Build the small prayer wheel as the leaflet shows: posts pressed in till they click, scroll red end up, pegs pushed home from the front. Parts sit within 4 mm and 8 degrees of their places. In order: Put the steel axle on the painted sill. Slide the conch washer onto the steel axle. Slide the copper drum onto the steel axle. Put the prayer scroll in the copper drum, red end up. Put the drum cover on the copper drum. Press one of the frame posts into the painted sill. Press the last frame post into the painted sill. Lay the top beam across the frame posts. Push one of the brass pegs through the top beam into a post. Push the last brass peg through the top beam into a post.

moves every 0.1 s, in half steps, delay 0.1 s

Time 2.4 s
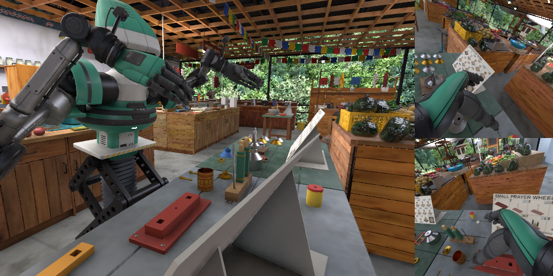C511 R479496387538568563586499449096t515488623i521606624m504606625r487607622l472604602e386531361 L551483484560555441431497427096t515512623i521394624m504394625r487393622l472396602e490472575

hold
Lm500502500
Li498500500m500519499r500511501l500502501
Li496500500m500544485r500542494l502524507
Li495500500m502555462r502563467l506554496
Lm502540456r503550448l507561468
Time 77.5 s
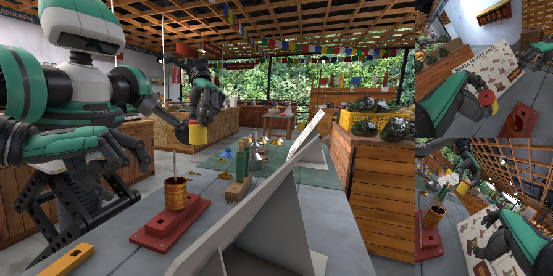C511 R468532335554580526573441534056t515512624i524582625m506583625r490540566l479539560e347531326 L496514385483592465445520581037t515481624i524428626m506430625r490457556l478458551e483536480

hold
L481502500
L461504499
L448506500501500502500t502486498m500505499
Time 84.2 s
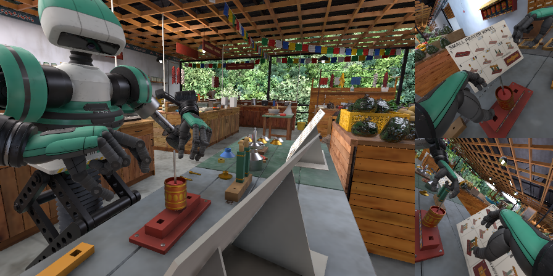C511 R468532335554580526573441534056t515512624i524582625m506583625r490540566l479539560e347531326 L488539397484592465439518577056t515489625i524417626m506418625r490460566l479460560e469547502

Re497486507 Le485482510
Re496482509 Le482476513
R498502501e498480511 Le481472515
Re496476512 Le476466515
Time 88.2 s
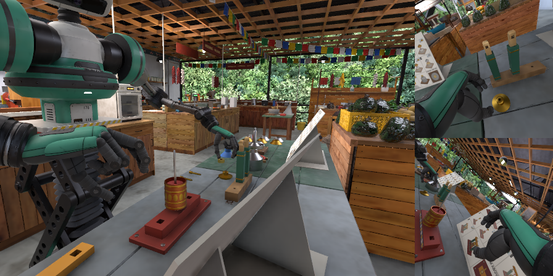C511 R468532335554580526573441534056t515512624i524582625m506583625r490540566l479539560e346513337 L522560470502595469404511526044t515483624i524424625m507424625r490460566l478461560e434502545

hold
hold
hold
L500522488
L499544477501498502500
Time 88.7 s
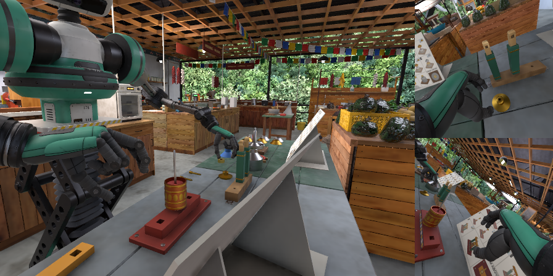C511 R468532335554580526573441534056t515512624i524582625m506583625r490540566l479539560e346513337 L522560470502595470404511526044t515483624i524424625m507424625r490460566l478461560e434502545

L498556471
L497552473
L495544477
L495532482
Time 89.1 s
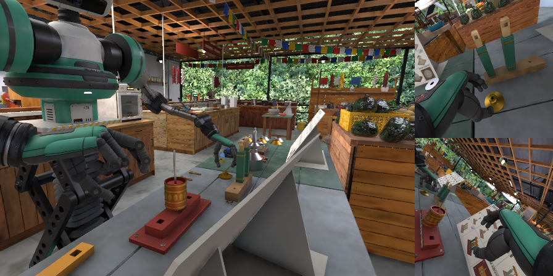C511 R468532335554580526573441534056t515512624i524582625m506583625r490540566l479539560e346513337 L522570465502595470404510526044t515483624i524424625m507424625r490460566l478461560e434509540

L498518489
hold
hold
hold
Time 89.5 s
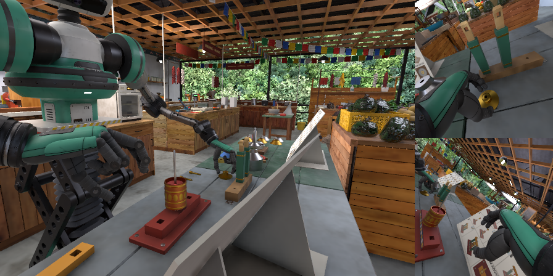C511 R468532335554580526573441534056t515512624i524582625m506583625r490540566l479539560e346513337 L521574462502595470404510526044t515483624i524424625m507424625r490460566l478461560e434513537

Lt500495500i500504500m500504500
hold
Li500504500m500504500
Lt500496500i500504500m500504500
Lt500496500i500504500m500504500
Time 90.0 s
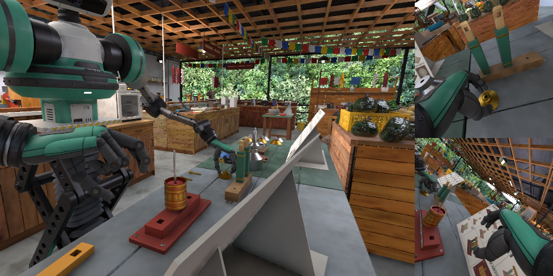C511 R468532335554580526573441534056t515512624i524582625m506583625r490540566l479539560e346513337 L522574462502595470404510526036t515478624i523428625m507427625r490460566l478461560e434513537

Li500504500m500504500
Lt499496500i500504500m500504500
Lt499496500i500504500m500504500
Lt500496500i500504500m500504500
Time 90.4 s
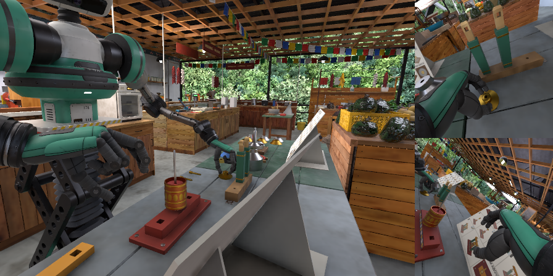C511 R468532335554580526573441534056t515512624i524582625m506583625r490540566l479539560e346513337 L521574462502595470404510526027t515474624i523433625m507432625r490460566l478461560e434513537

Lt500496500i500504500m500504500
Lt500496500i500504500m500504500
Lt500501500i500499500m500504500
Lt500497499i500501500m500501500l500500499
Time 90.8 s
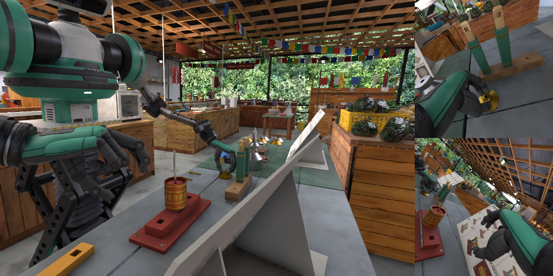C511 R468532335554580526573441534056t515512624i524582625m506583625r490540566l479539560e346513337 L522574462502595470404510526020t515472625i524436625m507438625r490460566l478461560e434513537

Lt501491498i499504499m499502499r500500498l501500498
Lt501488497m499503498r500500497l501500497
Lt501491498r500500497
Lt501491497r500500497l501500497
Li500505498r500500497
Lt500490497i500506498m500505498r500500497l500500498
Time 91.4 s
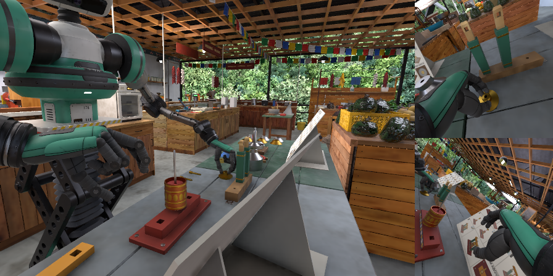C511 R468532335554580526573441534056t515512624i524582625m506583625r490540566l479539560e346513337 L521574462502595470404510526017t515469624i523437625m506437625r490460563l479460557e434513537

Lr500500497l500500498
Li499505499l500500498
L500494500r500499497l500499498
L499474498t502490498l500499498
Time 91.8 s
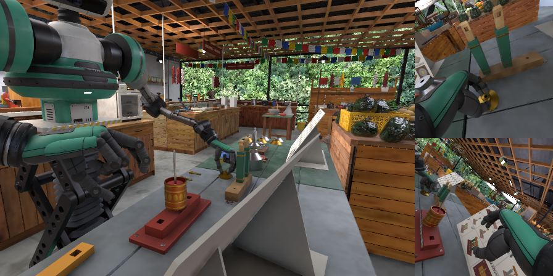C511 R468532335554580526573441534056t515512624i524582625m506583625r490540566l479539560e346513337 L521574462502595470404510526016t514469624i524438625m506437625r490460559l479460554e434513537

L497450492500502500500
L486436466500506500500
L472432437500510500500i499506498r499499499l500499499
L463434415500512500500t501489497m500506498
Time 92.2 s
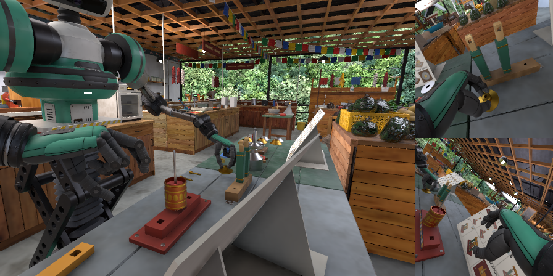C511 R468532335554580526573441534056t515512624i524582625m506583625r490540566l479539560e346513337 L521566460502595470404510527016t515469624i524437625m506437625r490459557l479459552e435511538

L460434407500514500500t501487496i499507498r500498499
L459436403500514500500m500506498
L459436403500514500500
L458436404500514500500i498507498
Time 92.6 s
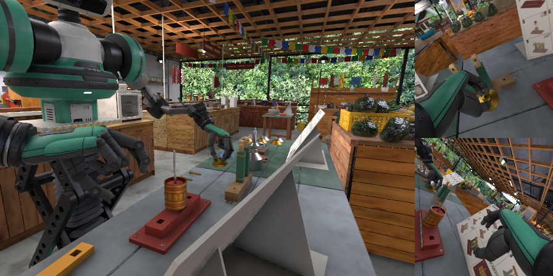C511 R468532335554580526573441534056t515512624i524582625m506583625r490540566l479539560e346513337 L513553442499595470407510535016t515469624i524438625m506438625r490458556l478458551e439514533

L459436405500514500500
L459436405500514500500
L458436404500514500500
L458436404500514500500
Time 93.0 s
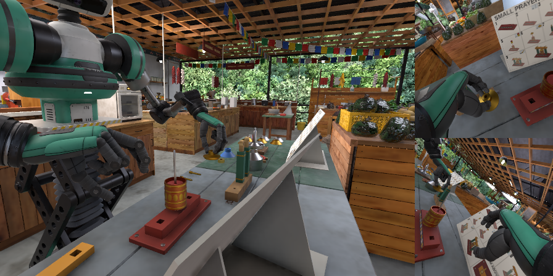C511 R468532335554580526573441534056t515512624i524582625m506583625r490540566l479539560e346513337 L505541423497596471411511544016t514468624i524438625m506438625r490457556l478458551e446520521

L458436404500514500500
L459438405500514500500
L461440409500514500500
L466448424500512500500
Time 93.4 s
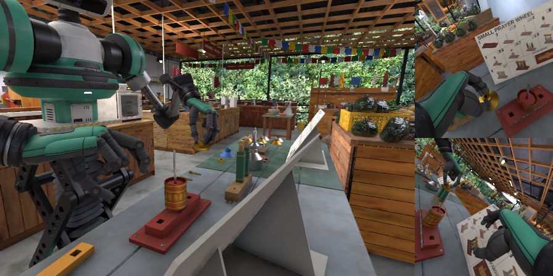C511 R468532335554580526573441534056t515512624i524582625m506583625r490540566l479539560e346512337 L496528404494596472415511552016t514468624i524438625m506438625r490457556l478458551e455523503

L475460442500510500500
L485478469
hold
hold
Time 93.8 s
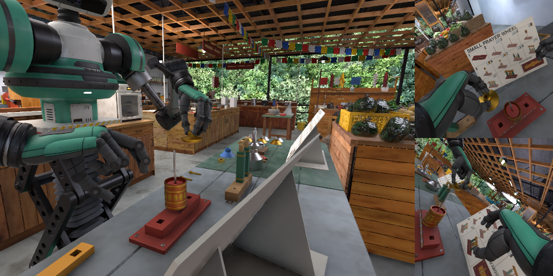C511 R468532335554580526573441534056t515512624i524582625m506583625r490540566l479539560e346512337 L491520391493596473419510558016t514468624i524438625m506438625r490457556l478458551e460522490

L501500502
hold
L490502492
L469504482
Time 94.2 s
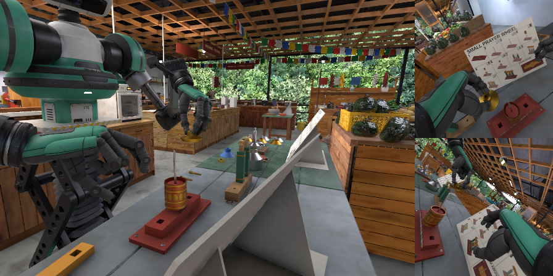C511 R468532335554580526573441534056t515512624i524582625m506583625r490540566l479539560e346513337 L491520391492596472419510558016t514468624i524438625m506438625r490457556l478458551e460522490

L453508471501500497500
L449508468502500496500
L458512475
L476516484502500499500
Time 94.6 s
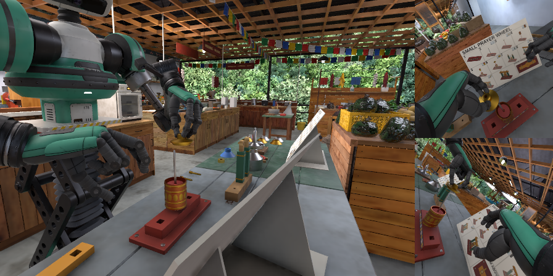C511 R468532335554580526573441534056t515512624i524582625m506583625r490540566l479539560e346513337 L484522386494596473419511558016t514468624i524438625m506438625r490457556l478458551e458523486

L490516495t502492498i499506499m500504499
L497510499
R500500500 Li499506498
hold
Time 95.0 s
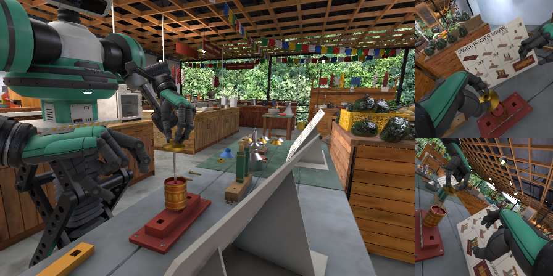C511 R468532335554580526573441534056t515512624i524582625m506583625r490540566l479539560e346513337 L480525384494596474419511558016t515469624i524437626m506438625r490457556l478458551e457524485

hold
hold
L500502500t501490497m500504498
L500506500
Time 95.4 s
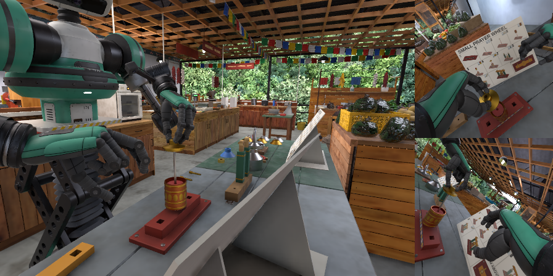C511 R468532335554580526573441534056t515512624i524582625m506583625r490540566l479539560e346513337 L480525384494596474419511558016t515469624i524438625m506438625r490457556l478458551e457524485

L500510500
L501510502
L501510502
L498510501
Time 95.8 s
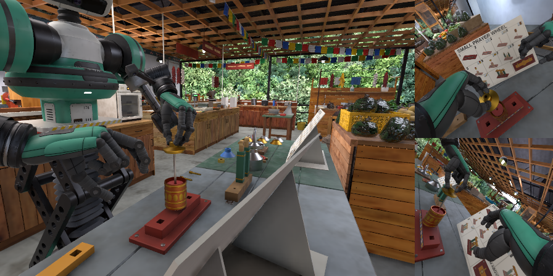C511 R468532335554580526573441534056t515512624i524582625m506583625r490540566l479539560e346513337 L481526384494596474419511558016t515469624i524438625m506438625r490457556l478458551e456525486

hold
hold
L500500500
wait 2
L502514499e497494507
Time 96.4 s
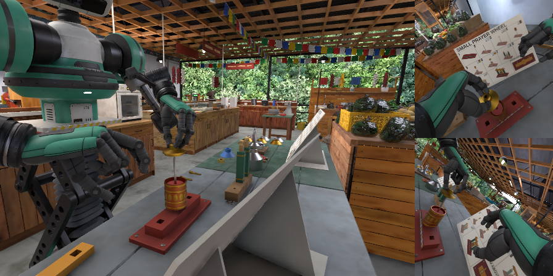C511 R468532335554580526573441534056t515512624i524582625m506583625r490540566l479539560e346513337 L480528384494596474419511558016t515469624i524438625m506438625r490457556l478458551e455525487

L503530501
L503540501502500499500
L501542502
L503540501
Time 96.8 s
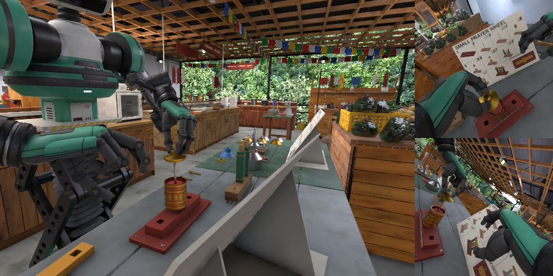C511 R468532335554580526573441534056t515512624i524582625m506583625r490540566l479539560e346512337 L481533384494596474419511558016t515469624i524438625m506438625r490457556l478458551e454525489

L503542501
L501542502
L500540500
L500524500
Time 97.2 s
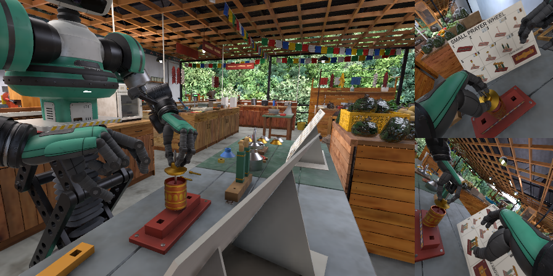C511 R468532335554580526573441534056t515512624i524582625m506583625r490540566l479539560e346512337 L481541384494597474419511558016t515469624i524438625m506438625r490457556l478458551e452526491

hold
hold
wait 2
L500500500
L499502498501500502500
